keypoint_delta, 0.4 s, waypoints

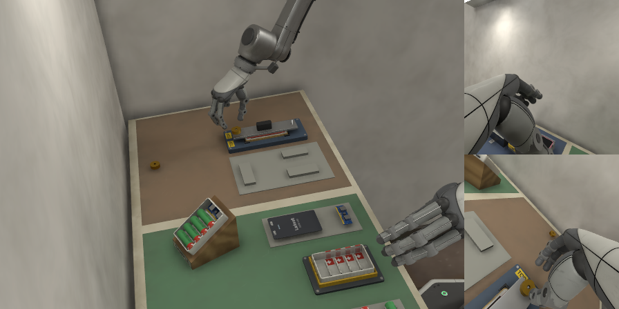R -88 862 1374, -2 100 0, -88 -1 -47, 39, tips 14 23 134, 26 78 136, 6 78 135, -11 43 71. L 185 604 620, -80 59 13, 43 40 81, 104, tips 9 10 133, 25 -112 135, 7 -113 135, -11 -113 131. Base. Camera 944, -6 58 81, 99 10 0

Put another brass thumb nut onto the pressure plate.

R459472468472506486452486522t500499501m500502501r500500500 L500500499499501501500501501 B500500500
